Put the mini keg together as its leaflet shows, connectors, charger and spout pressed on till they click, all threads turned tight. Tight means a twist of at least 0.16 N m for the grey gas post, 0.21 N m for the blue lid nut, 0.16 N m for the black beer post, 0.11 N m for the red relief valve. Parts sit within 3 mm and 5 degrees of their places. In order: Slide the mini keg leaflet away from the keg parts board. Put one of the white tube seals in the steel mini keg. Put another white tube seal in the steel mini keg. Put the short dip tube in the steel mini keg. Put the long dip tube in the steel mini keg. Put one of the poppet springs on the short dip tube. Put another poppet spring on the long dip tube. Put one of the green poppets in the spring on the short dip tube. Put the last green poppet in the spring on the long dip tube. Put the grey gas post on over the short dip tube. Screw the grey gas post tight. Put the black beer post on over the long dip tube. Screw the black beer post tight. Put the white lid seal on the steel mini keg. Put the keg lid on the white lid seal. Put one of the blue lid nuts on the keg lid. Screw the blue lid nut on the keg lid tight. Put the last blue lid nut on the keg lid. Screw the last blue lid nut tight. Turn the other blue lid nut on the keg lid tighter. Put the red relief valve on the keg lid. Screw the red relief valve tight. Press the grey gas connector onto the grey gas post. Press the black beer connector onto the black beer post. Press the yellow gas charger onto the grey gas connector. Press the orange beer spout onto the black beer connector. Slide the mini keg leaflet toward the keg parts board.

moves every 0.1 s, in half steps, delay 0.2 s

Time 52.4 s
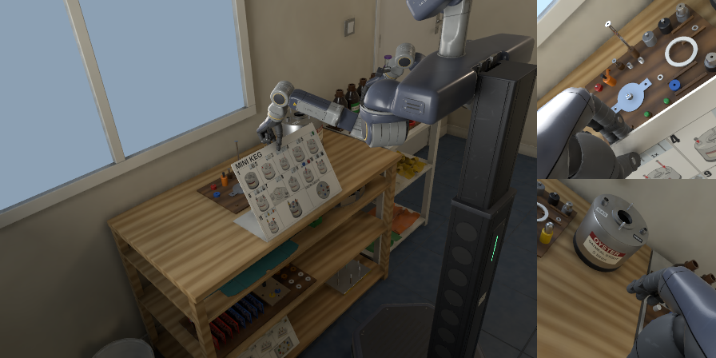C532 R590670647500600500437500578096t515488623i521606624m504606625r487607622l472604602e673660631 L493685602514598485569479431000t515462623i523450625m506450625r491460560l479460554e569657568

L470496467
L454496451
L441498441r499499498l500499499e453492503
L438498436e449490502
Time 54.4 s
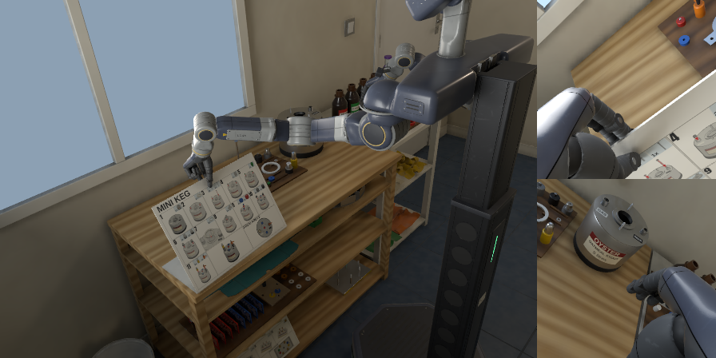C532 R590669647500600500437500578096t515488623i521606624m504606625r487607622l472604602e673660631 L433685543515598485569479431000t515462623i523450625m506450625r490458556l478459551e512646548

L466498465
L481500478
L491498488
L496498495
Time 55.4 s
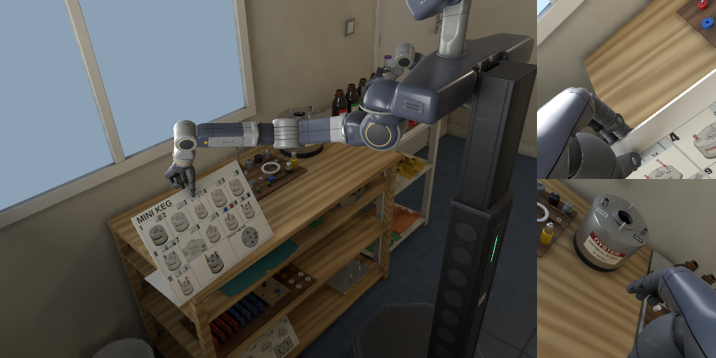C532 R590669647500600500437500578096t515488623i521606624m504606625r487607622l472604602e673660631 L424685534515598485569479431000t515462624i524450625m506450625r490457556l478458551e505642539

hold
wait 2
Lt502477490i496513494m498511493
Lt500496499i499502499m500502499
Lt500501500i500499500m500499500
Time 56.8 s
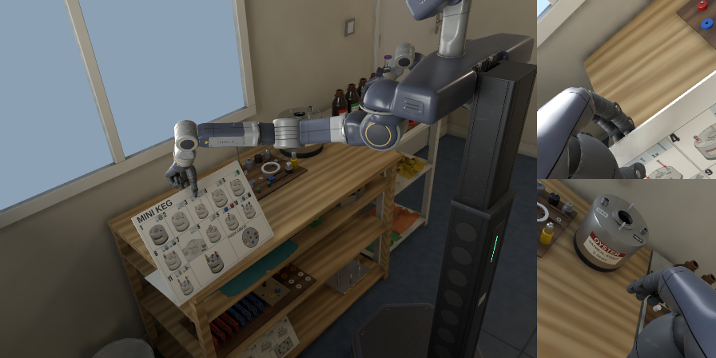C532 R590669647500600500437500578096t515488623i521606624m504606625r487607622l472604602e673660631 L424685535514598485569480430037t515480624i524429626m507428625r490459559l478460553e505642540

Li500499500r500500504l501500504
hold
Lr500500501
hold
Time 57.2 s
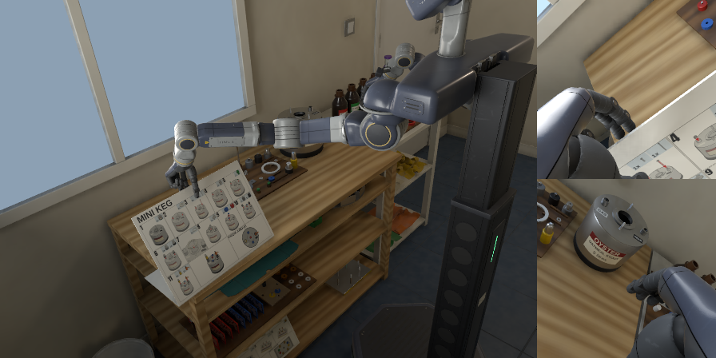C532 R590669647500600500437500578096t515488623i521606624m504606625r487607622l472604602e673660631 L424685535514598485569480431044t515483624i524424626m507423625r490460566l479461560e505642540

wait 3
L500492500
L495472506
L492452511
L489434514
L499434504503496502500
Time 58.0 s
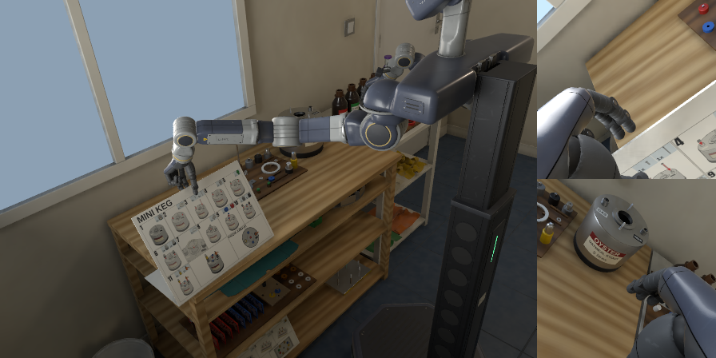C532 R590669647500600500437500578096t515488623i521606624m504606625r487607622l472604602e673660631 L423680536514598485569480430044t515483624i524424626m507423625r490460566l479461560e504639539

L531456478505488506500e520496533
L560478460507482510500
L578492449509478512500
L584498441509478512500
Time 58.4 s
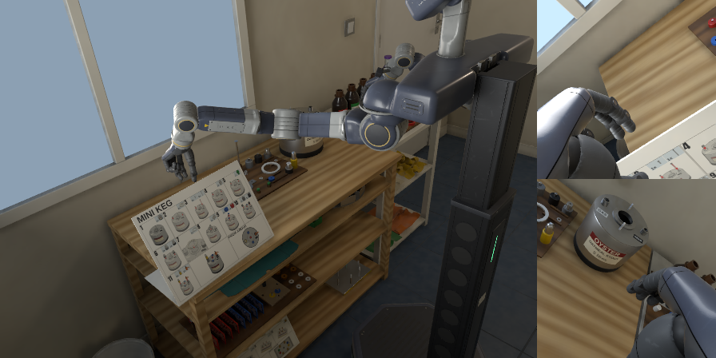C532 R590669647500600500437500578096t515488623i521606624m504606625r487607622l472604602e673660631 L430670532509599491577487437044t515483624i524424626m507423625r490460566l479461560e507638545

L584502441510478510500
L577502443508480509500e535524526
L559502457505484506500
L539500471505490504500
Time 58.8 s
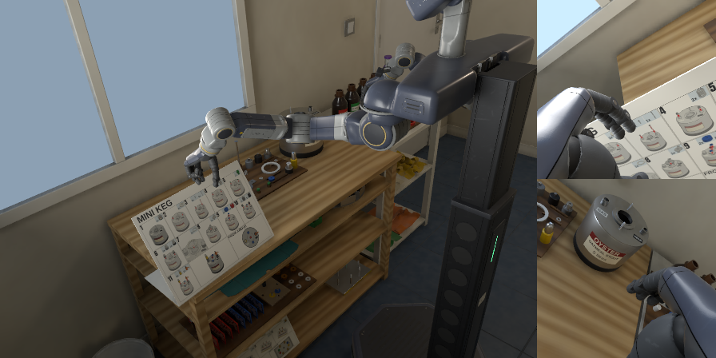C532 R590669647500600500437500578096t515488623i521606624m504606625r487607622l472604602e673660631 L447670520501600499586498450044t515483624i524424626m507423625r490460566l479461560e516646552

L523502482502494501500
L514502488500496500500
hold
hold
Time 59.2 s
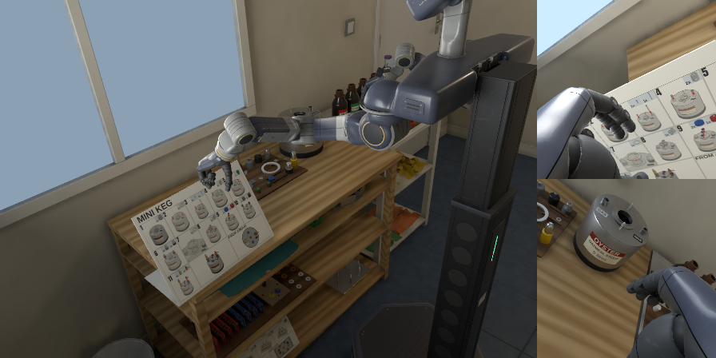C532 R590669647500600500437500578096t515488623i521606624m504606625r487607622l472604602e673660631 L451670517500600500589500454044t515483624i524424626m507423625r490460566l479461560e519648554

hold
B501500502
B502500509
B505500519
B508500530
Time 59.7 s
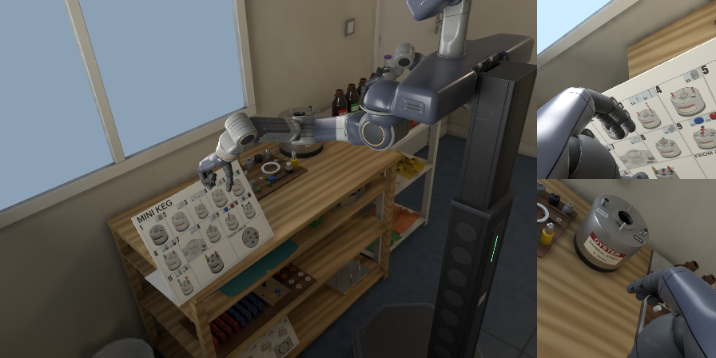C532 R589669647500600500436500577096t515488623i521606624m504606625r487607622l472604602e672660632 L451670516500600500589500454044t515483624i524424626m507423625r490460566l479461560e518648553

B510500540
B512500549
B514501557
B516501564
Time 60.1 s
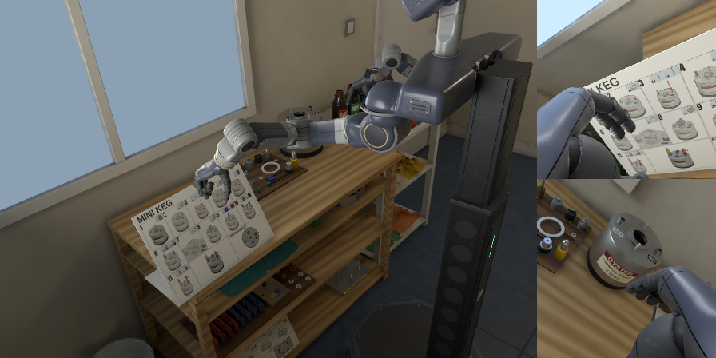C532 R568670646500600500426500568096t515488623i521606624m504606625r487607622l472604602e656660641 L450670496500600500594500467044t515483624i524424626m507423625r490460566l479461560e512648544

B518501569
B519501574
B519501577
B519501578
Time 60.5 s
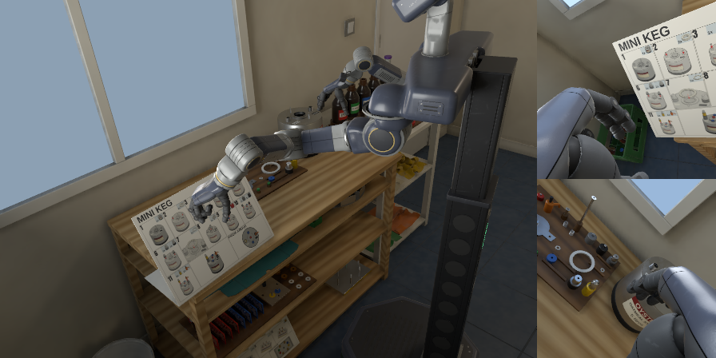C532 R541669638500600500415500553096t515488623i521606624m504606625r487607622l472604602e624660651 L452670470500600500599500485044t515483624i524424626m507423625r490460566l479461560e504648526

B520501578
B520501577
B518501574
B517501569
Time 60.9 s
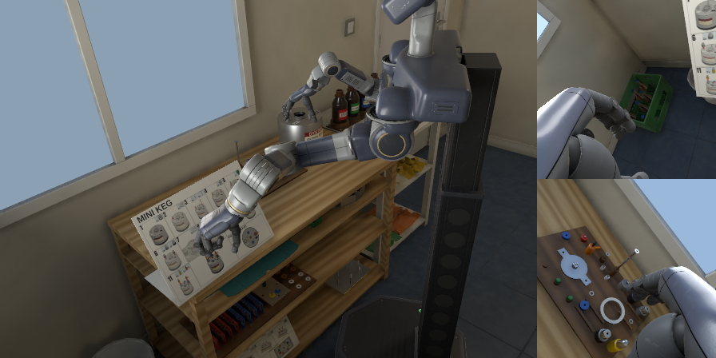C532 R505669620500600500404500528096t515488623i521606624m504606625r487607622l472604602e587660654 L465670434500600500599500512044t515483624i524424626m507423625r490460566l479461560e500648505

B516500563
B514500556
B512501548
B510501539
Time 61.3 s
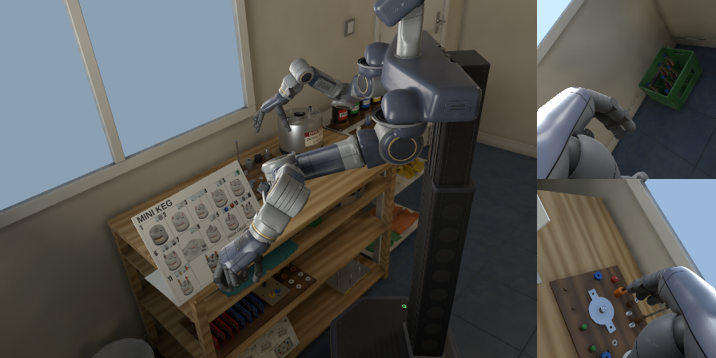C532 R485670602500600500401500510096t515488623i521606624m504606625r487607622l472604602e557660651 L479670412500600500595500530044t515483624i524424626m507423625r490460566l479461560e501648487

B507500529
B504499518
B502500508
R504498504500500500500
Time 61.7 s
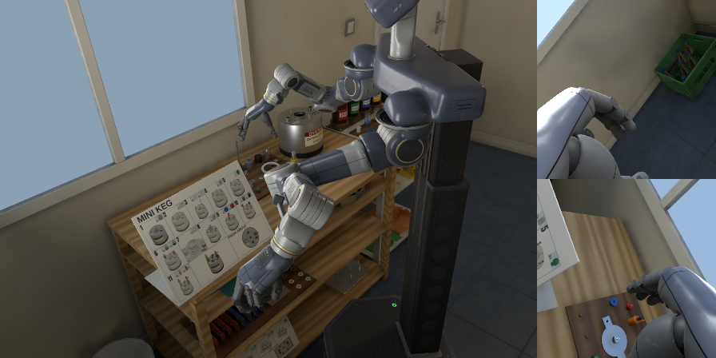C532 R477669593500600500400500503096t515488623i521606624m504606625r487607622l472604602e543660647 L486670403500600500593500537044t515483624i524424626m507423625r490460566l479461560e502648478

hold
hold
hold
R502504500 L502504500
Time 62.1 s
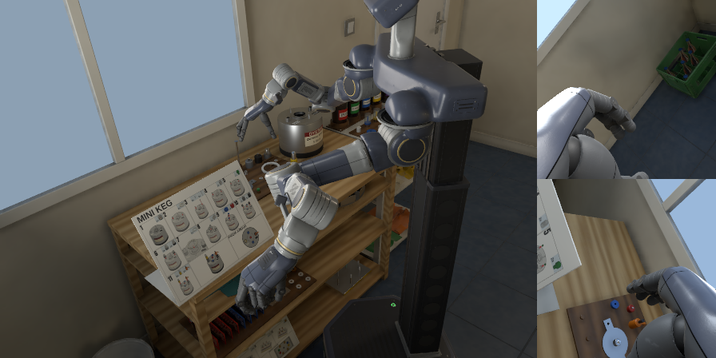C532 R477669593500600500400500502096t515488623i521606624m504606625r487607622l472604602e542660646 L486670403500600500593500538044t515483624i524424626m507423625r490460566l479461560e502648478

R502516500e498516500 L502514500e500516500
R504530500e496532500 L502530500e500534500
R502542500e498542500 L502542500e500544500
R502544500e500544498 L502546500e500544502
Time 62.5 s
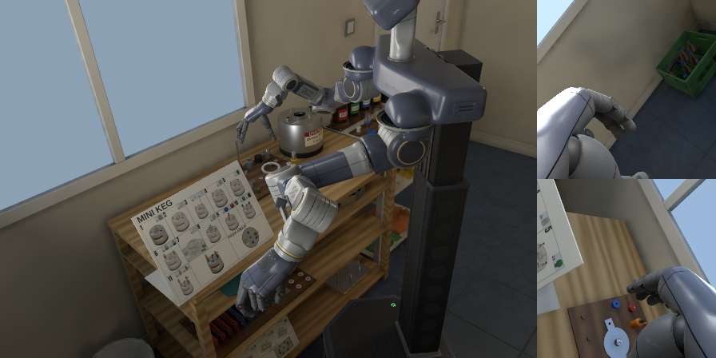C532 R477673593500600500400500502096t515488623i521606624m504606625r487607622l472604602e543664646 L486674403500600500593500538044t515483624i524424626m507423625r490460566l479461560e502651478

R502540500e498542498 L502540500e500542500
R502526500e494528500 L502526500e500530500
hold
hold
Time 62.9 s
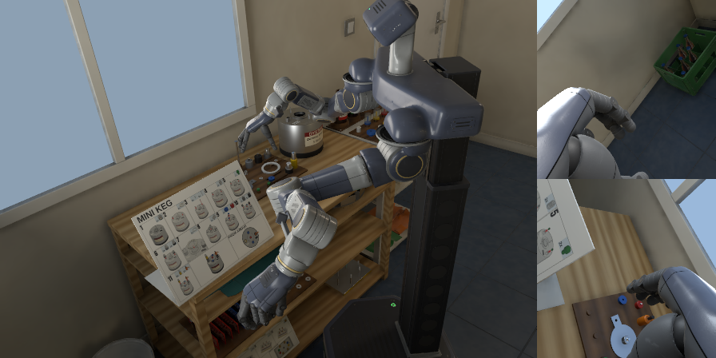C532 R477682593500600500400500502096t515488623i521606624m504606625r487607622l472604602e543672646 L486682403500600500593500538044t515483624i524424626m507423625r490460566l479461560e502660478

hold
hold
hold
E496500
E479501
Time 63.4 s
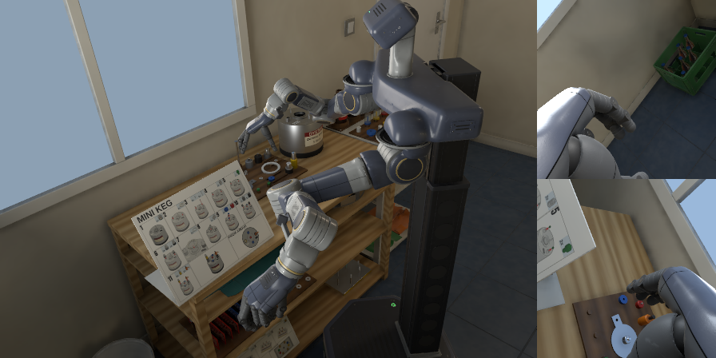C532 R477682593500600500400500502096t515488623i521606624m504606625r487607622l472604602e542672646 L486682403500600500593500538044t515483624i524424626m507423625r490460566l479461560e502660478

E450503
E417504
E387506
E367507
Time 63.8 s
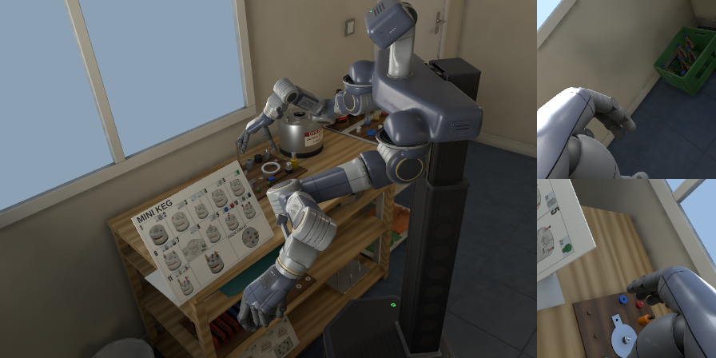C532 R477682593500600500400500502096t515488623i521606624m504606625r487607622l472604602e542672646 L486683403500600500593500538044t515483624i524424626m507423625r490460566l479461560e502660478

E359507
E364507
E382506
E411505
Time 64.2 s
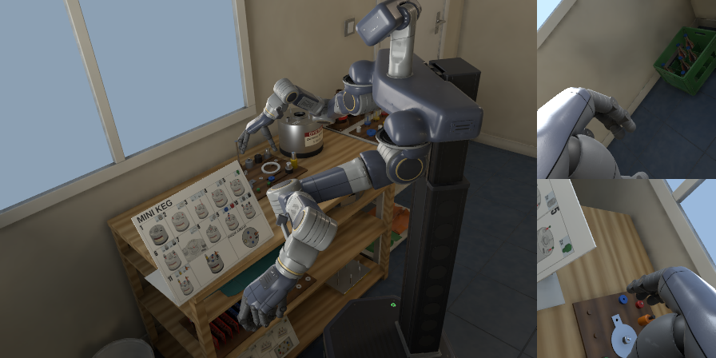C532 R477682593500600500400500502096t515488623i521606624m504606625r487607622l472604602e542672646 L486683403500600500593500538044t515483624i524424626m507423625r490460566l479461560e502660478

E447503
hold
hold
hold
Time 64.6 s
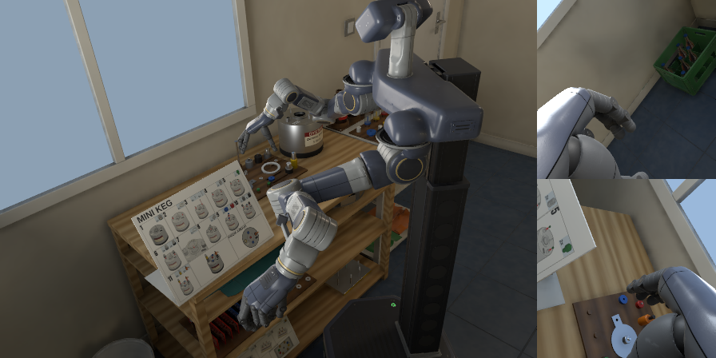C532 R477682593500600500400500502096t515488623i521606624m504606625r487607622l472604602e542672646 L486683403500600500593500538044t515483624i524424626m507423625r490460566l479461560e502660478

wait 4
Ri499500500m500493500r500499500
Ri497500500m500467494r500480501l501492504
Ri495500500m501445473r501448487l503463506
Ri495500500m502450457r502438457l507439486
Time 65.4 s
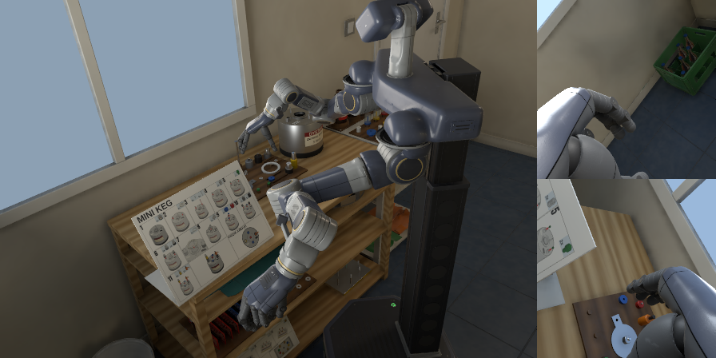C532 R477682593500600500400500502096t515488623i520606624m504594625r487601622l472603603e542672646 L486683403500600500593500538044t515483624i524424626m507423625r490460566l479461560e502660478

Rm502473461r502459447l506447460
Rl504474456
Rm500498493r501499488l500496474
Rm500499495r500500498l500500492
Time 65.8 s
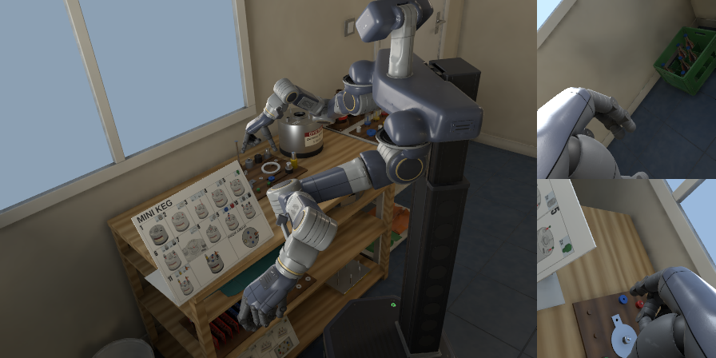C532 R477682593500600500400500502072t515488623i515605624m506545582r489540575l479539579e542672646 L486683403500600500593500538044t515483624i524424626m507423625r490460566l479461560e502660478

Rr500500498l501500498
Rr500501497l500501497
Rm500500499r500500498l500501497
Rr500500498l500500498
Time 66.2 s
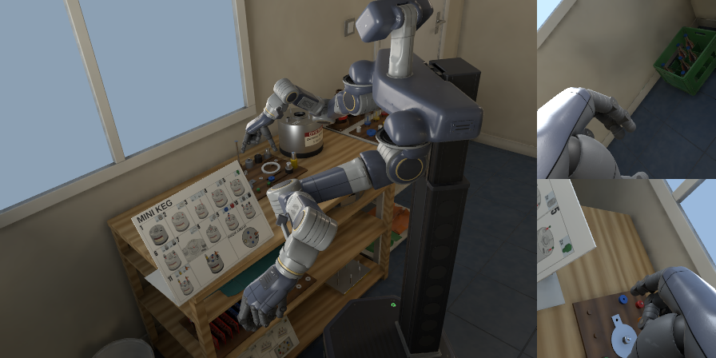C532 R477682593500600500400500502072t515488623i515605624m506543575r490541567l478539562e542672646 L486683403500600500593500538044t515483624i524424626m507423625r490460566l479461560e502660478

R502504505500504500500t500507502i500487502l501500499
R502514514500510500500t500512501i500483498
R501528527500518500500t500511501i500485496
R500540539500528500500t500510499i500488486
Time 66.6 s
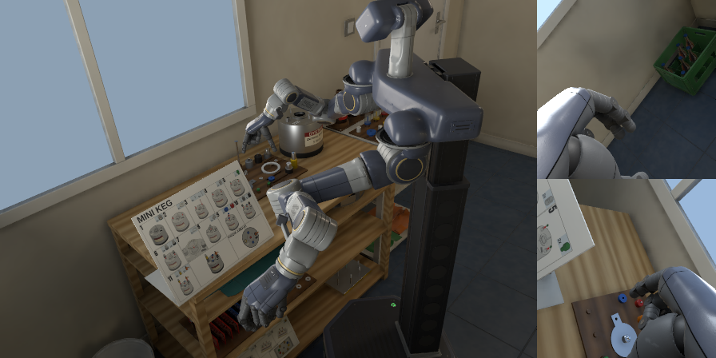C532 R477683595500600500400500506059t515494625i515593625m506543575r490540566l479539560e544674646 L486683403500600500593500538044t515483624i524424626m507423625r490460566l479461560e502660478

R499550546500534500500t500509494i501488485
R499552550502536501500t500511488i501489489
R499554550502536501500t500511484i501490496e535526490
R499554550500536500500t501511487i501494499e532524488
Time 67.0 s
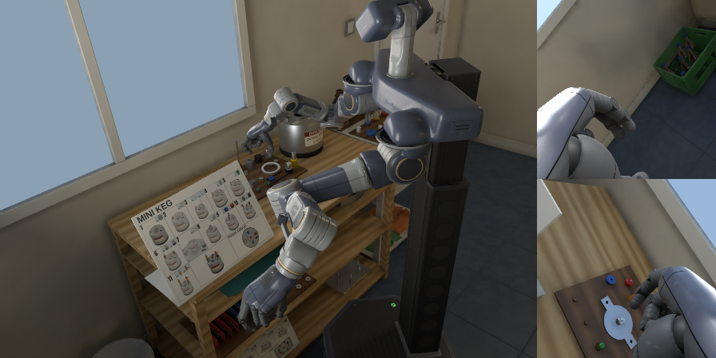C532 R476694604500600500404500529037t516508619i516576609m506543575r490540566l479539560e551680644 L486683403500600500593500538044t515483624i524424626m507423625r490460566l479461560e502660478

R499552550500536500500t501512493i501494499e526526486
R499552550502534501500t501510498i500495500e523524484
R497554549502534501500t500503499i500497500e518522484
R497554549500536500500t500501500e515522483
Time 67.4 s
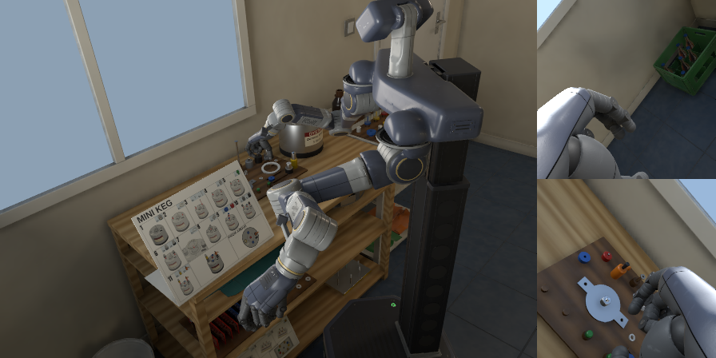C532 R475706615500600500416500554018t517523607i517568608m506543575r490540566l479539560e558686641 L486683403500600500593500538044t515483624i524424626m507423625r490460566l479461560e502660478

R499554550500536500500e510520483
R499552550502536501500t501503500
R499552550502536501500t500501499i500498499l500500499
R497554549500536500500t500505498i501493497m500500498r500500498l500500498
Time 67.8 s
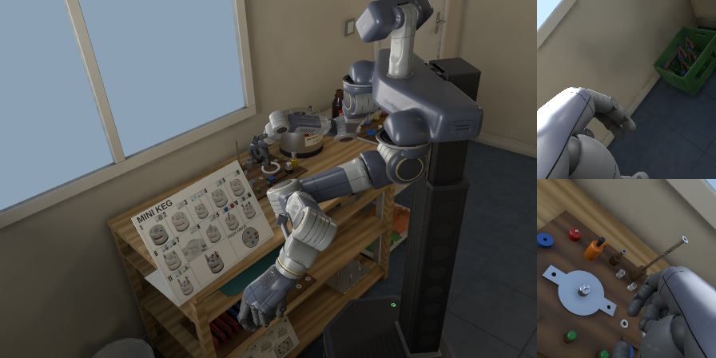C532 R474718627500600500433500574016t517524607i517567608m506543574r490540566l479539560e561690637 L486683403500600500593500538044t515483624i524424626m507423625r490460566l479461560e502660478

R497554549500536500500t500501500i500499500m500500499r500499500l500500499
R499552550502536501500t501505499i501496499m500500498r500500499l500500499e490508489
R498550547502534501500t500500501i499503501m500500501r500500501l500500501e488506492
R499548546502532501500e484506491
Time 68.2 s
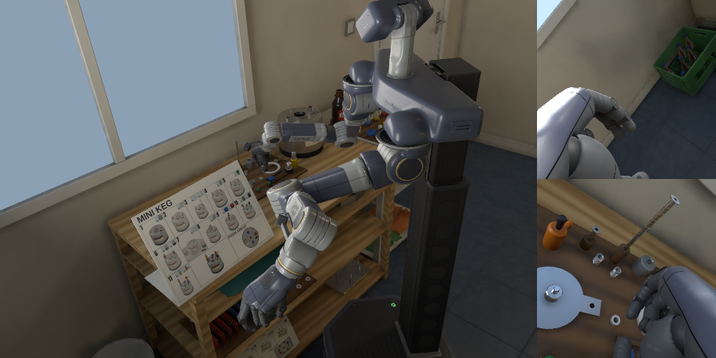C532 R473730638500600500456500590011t517528606i518564607m506543573r490540565l479539559e560694634 L486683403500600500593500538044t515483624i524424626m507423625r490460566l479461560e502660478

R500540538500528500500e484504491
R499526526499520502500e487502494
R500514515501512503500e490500498
R503508508502506501500
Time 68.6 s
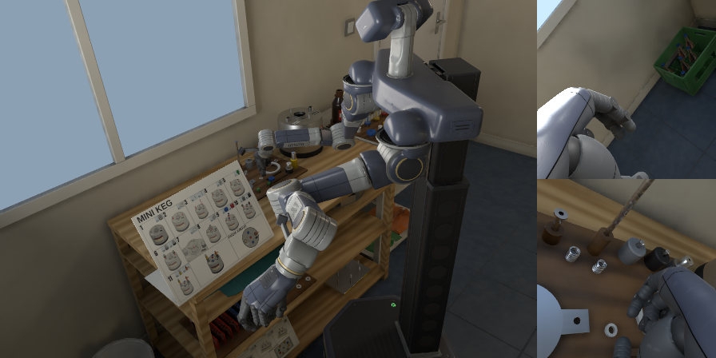C532 R473739646500600500475500597012t517528606i517566607m506543574r490540566l478539560e557695632 L486682403500600500593500538044t515483624i524424626m507423625r490460566l479461560e502660478

R503504503
hold
hold
hold
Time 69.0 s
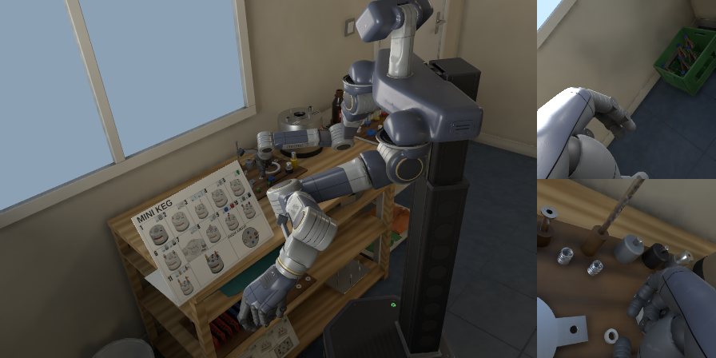C532 R473740647500600500478500598012t517528606i517566607m506543574r490540566l478539560e557695632 L486683403500600500593500538044t515483624i524424626m507423625r490460566l479461560e502660478

R501510494
R501524489
R502526492
R501520498
R502512501
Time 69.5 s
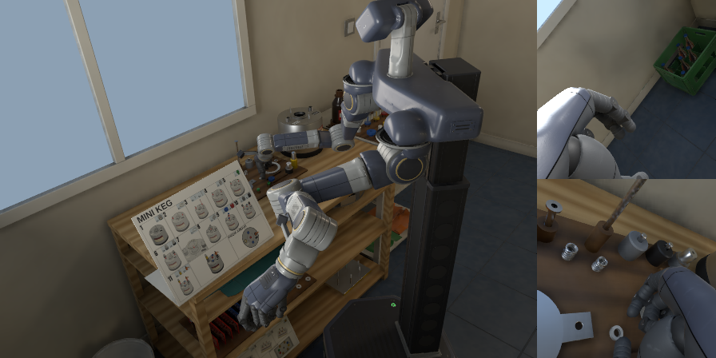C532 R472744646500600500478500598012t517528606i517566607m506543574r490540566l478539560e557696630 L486683403500600500593500538044t515483624i524424626m507423625r490460566l479461560e502660478

R503506499
R502502501498500499500
hold
R503502499500500500500i500501501
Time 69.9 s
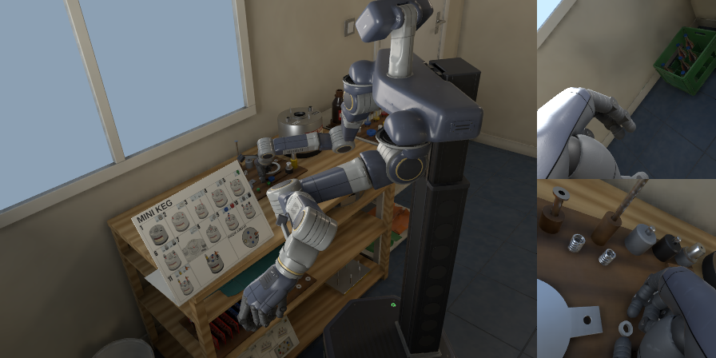C532 R472746646500600500478500598012t517527606i517566607m506543574r490540566l478539560e557696630 L486683403500600500593500538044t515483624i524424626m507423625r490460566l479461560e502660478

hold
Rt501500500
hold
R502498501
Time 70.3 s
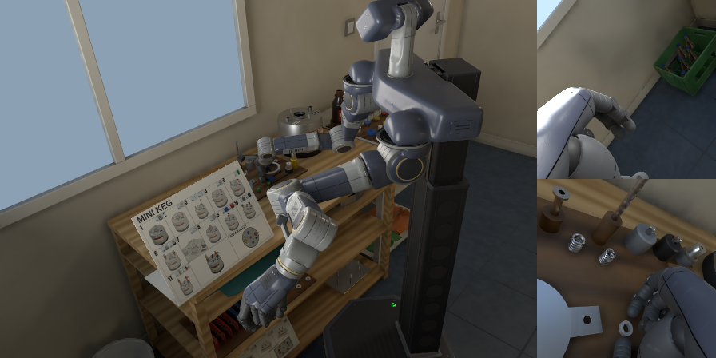C532 R472746646500600500478500598012t518528606i518566607m506543574r490540566l478539560e557696630 L486683403500600500593500538044t515483624i524424626m507423625r490460566l479461560e502660478

R502494501
Ri499501501
hold
R503498499
Rt499500500i500499499
Rt500504500i501495499
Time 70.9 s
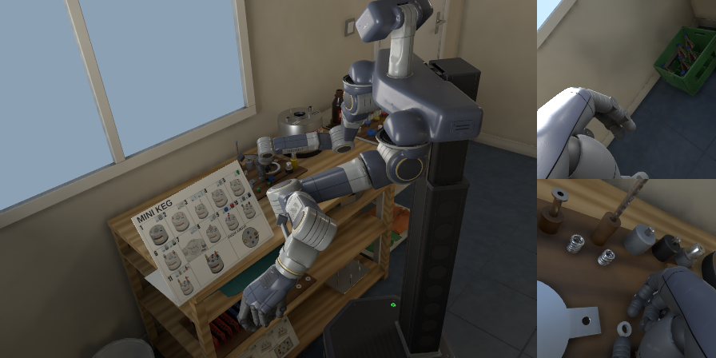C532 R472746646500600500478500598013t518528606i517567608m506543574r490540566l478539560e557696630 L486683403500600500593500538044t515483624i524424626m507423625r490460566l479461560e502660478

Rt500505500i501495500
Ri500495500
Ri500495500
Ri501495500
Rt500501500i501495500
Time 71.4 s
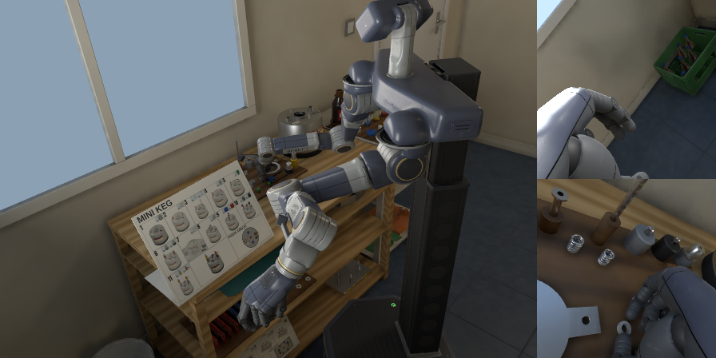C532 R472746646500600500478500598005t518532606i518561608m506543574r490540566l478539560e557696630 L486683403500600500593500538044t515483624i524424626m507423625r490460566l479461560e502660478

Rt500503500i501495500
Rt500500499i500499499
Rt500502498i500497498m500500499r500500499l500500499
Rt500503497m500500497r500500497l501500497
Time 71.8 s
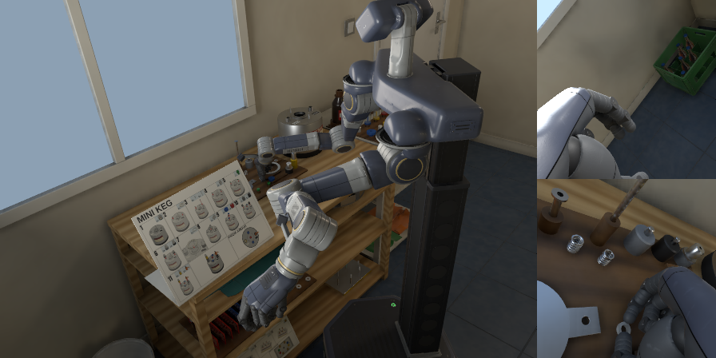C532 R473745646500600500478500598003t518532607i519558609m506543574r490540566l478539560e557696630 L486683403500600500593500538044t515483624i524424626m507423625r490460566l479461560e502660478

Rt500504498i500496498
Ri501496498m500500497r500500497l501501497
Rt500503499i501495498m500500497r500500497l500500498
Rm500500497l500500498
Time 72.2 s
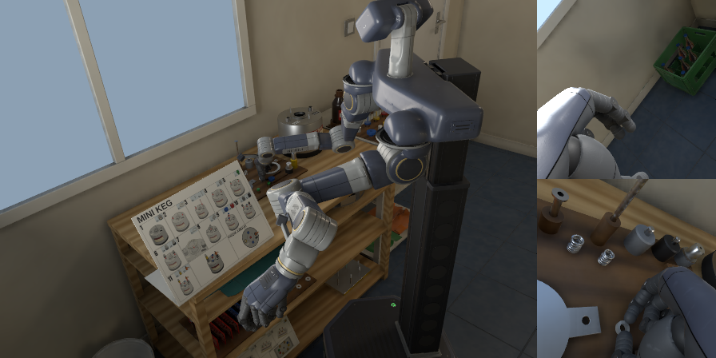C532 R472746646500600500478500598002t518533606i518558608m506543570r490540562l479540556e557696630 L486683403500600500593500538044t515483624i524424626m507423625r490460566l479461560e502660478

Rm500500497r500500497l500500498
R502498501
R502486501m500500497r500501498l500501498
R505470504
